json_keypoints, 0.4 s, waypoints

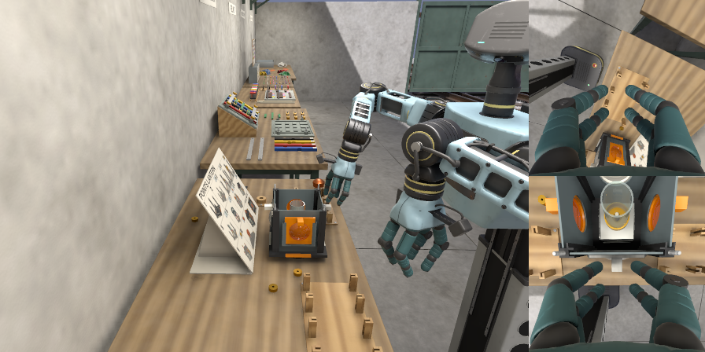R 377 -191 184, 25 0 -97, 0 -100 0, 36, tips 18 -26 131, 19 26 131, -19 26 131, -19 -25 131. L 325 292 296, 0 0 -100, 93 37 0, 22, tips 19 19 131, 19 -19 131, -19 -19 131, -19 19 131. Base. Camera 569 807 676, 2 -92 -39, -100 -3 0
{"right": {"points": [347.3, -191.2, 300.6, 376.7, -163.4, 184.2, 376.8, -219.3, 184.3], "thumb": [18.3, -26.0, 130.8], "index": [18.6, 26.2, 131.1], "middle": [-18.6, 25.8, 130.9], "ring": [-18.6, -25.4, 131.2]}, "left": {"points": [325.3, 292.2, 415.9, 344.1, 300.1, 295.9, 305.5, 284.6, 296.0], "thumb": [18.5, 18.6, 131.4], "index": [18.6, -19.2, 130.8], "middle": [-18.6, -19.3, 131.1], "ring": [-18.6, 19.1, 130.9]}, "base": [0.0, 0.0, 0.000]}

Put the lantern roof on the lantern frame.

{"right": {"points": [347.4, -190.8, 355.4, 376.6, -163.4, 238.9, 376.7, -218.8, 239.1], "thumb": [18.3, -25.8, 130.8], "index": [18.6, 25.8, 131.1], "middle": [-18.6, 25.9, 130.9], "ring": [-18.6, -25.1, 131.4]}, "left": {"points": [324.9, 292.5, 416.0, 344.0, 300.3, 295.9, 305.0, 284.7, 296.1], "thumb": [18.5, 18.5, 131.4], "index": [18.6, -19.2, 130.9], "middle": [-18.6, -19.6, 131.1], "ring": [-18.6, 19.8, 130.9]}, "base": [0.1, -0.2, 0.000]}
